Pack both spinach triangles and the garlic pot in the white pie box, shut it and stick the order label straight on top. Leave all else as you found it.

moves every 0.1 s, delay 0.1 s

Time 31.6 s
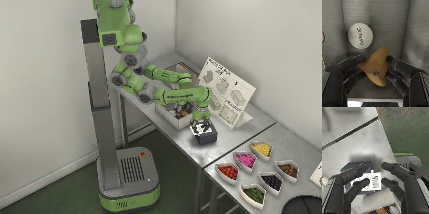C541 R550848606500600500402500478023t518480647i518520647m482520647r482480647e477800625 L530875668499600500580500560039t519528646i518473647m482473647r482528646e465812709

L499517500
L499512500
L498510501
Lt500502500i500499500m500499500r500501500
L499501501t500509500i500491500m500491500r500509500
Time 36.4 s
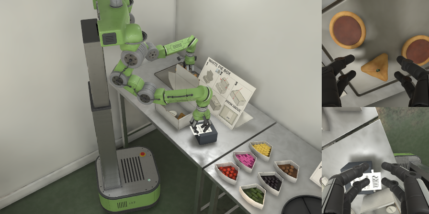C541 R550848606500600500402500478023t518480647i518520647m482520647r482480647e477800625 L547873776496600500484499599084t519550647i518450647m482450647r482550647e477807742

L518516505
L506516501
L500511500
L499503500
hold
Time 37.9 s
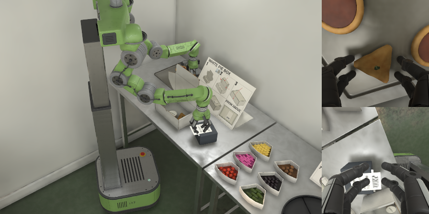C541 R550848606500600500402500478023t518480647i518520647m482520647r482480647e476800625 L552883778500600500478500598084t519550647i518450647m482450647r482550647e483806745

L500505500
L500505500
L499505500
L498507500
L499499500
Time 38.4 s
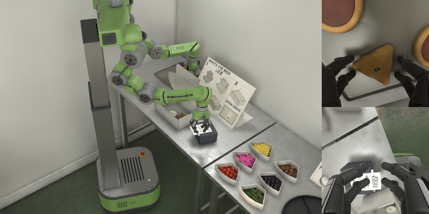C541 R550848606500600500402500478023t518480647i518520647m482520647r482480647e476800625 L552885778500600500478500598084t519550647i518450646m482450646r482549646e484806746

L498499499
hold
hold
hold
hold
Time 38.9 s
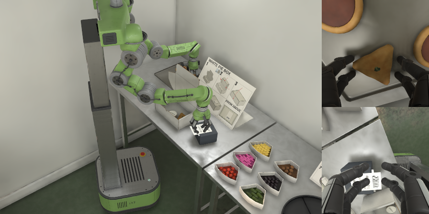C541 R550848606500600500402500478023t518480647i518520647m482520647r482480647e477800625 L552885778500600500478500598084t519550647i518450646m482450647r482550646e484806746

Lt500495500i500504500m500503500r500496500
L499500500t500489500i500509500m500509500r500491500
Lt500487500i500512500m500512500r500488500
Lt500492500i500512500m500512500r500488500
Lt500493500i500512500m500512500r500488500
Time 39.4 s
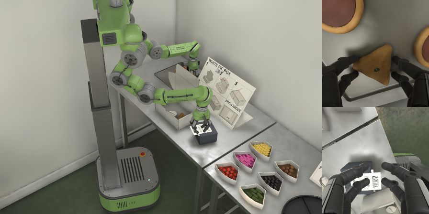C541 R550848606500600500402500478023t518480647i518520647m482520647r482480647e477800625 L552885778500600500478500598064t519539647i518459646m482458646r482541646e484806746

Lt500490500i500512500m500512500r500488500
Lt500488500i500512500m500512500r500488500
Lt500488500i500511500m500512500r500488500
Lt500497499i500505499m500505499r500495499
Lt500497499i500506499m500505499r500494499
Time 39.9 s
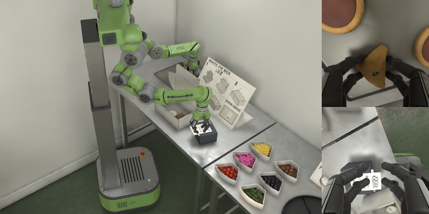C541 R550848606500600500402500478023t518480647i518520647m482520647r482480647e477800625 L552884778500600500478500598039t519526647i518472647m482471647r482528647e484806746

Lt500496499i500505499m500505499r500495499
hold
hold
hold
Li500503499m500504499r500496499
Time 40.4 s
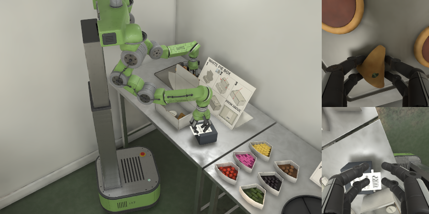C541 R550848606500600500402500478023t518480647i518520647m482520647r482480647e477800625 L552885778500600500478500598033t519524647i518475646m482473646r482527646e483806746

hold
hold
hold
L499492500m500503500r500496500
L498483499
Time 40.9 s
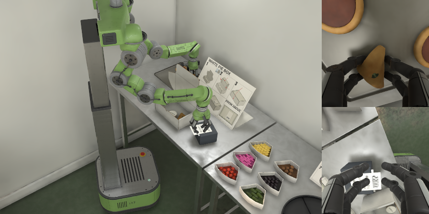C541 R550848606500600500402500478023t518480647i518520647m482520647r482480647e477800625 L552885778500600500478500598032t519524646i518476646m482474646r482526646e483806746

L493476498500502500500
L483476494500504501500i500503500
L469478489501507502500
L456482483501511504500t500498499m500503499
L449486479501513504500r500497499
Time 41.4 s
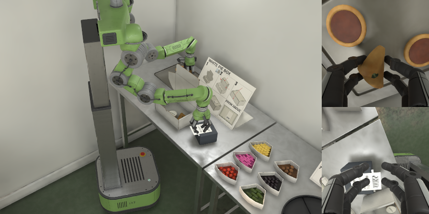C541 R550848606500600500402500478023t518480647i518520647m482520647r482480647e476800625 L543874775498600501486499599031t519524646i518477646m482474646r482524647e476809742

L447488477501514504500
L448489473500514504500m500503500
L450488470500514504500
L452488467499514503500
L454488465499514502500
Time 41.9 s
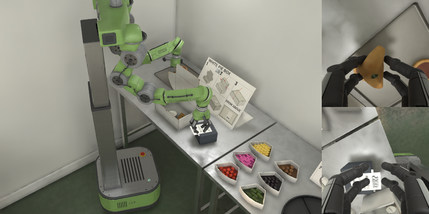C541 R550848606500600500402500478023t518480647i518520647m482520647r482480647e477800625 L516867761494600504511497599030t519523646i518477646m482475646r482524646e452813730

L455488463499514502500
L456488462499513501500
L460488458499514501500
L465488454498515501500
L474489450498516500500
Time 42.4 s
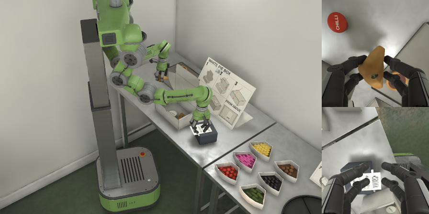C541 R550848606500600500402500478023t518480647i518520647m482520647r482480647e477800625 L494860741494600505535498594030t519523646i518477646m482475646r482524646e426810721

L485491446498517500500
L501494445497516499500
L515496446497515499500
L525499448497515499500
L530501450497516499500
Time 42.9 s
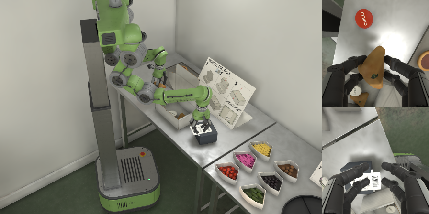C541 R550848606500600500402500478023t518480647i518520647m482520647r482480647e477800625 L493856713496600503560499580030t519523646i518477646m482475646r482524646e420808729

L533504456497516498500
L533506463497515498500
L528508473498513498500
L521508482498510498500
L511505491
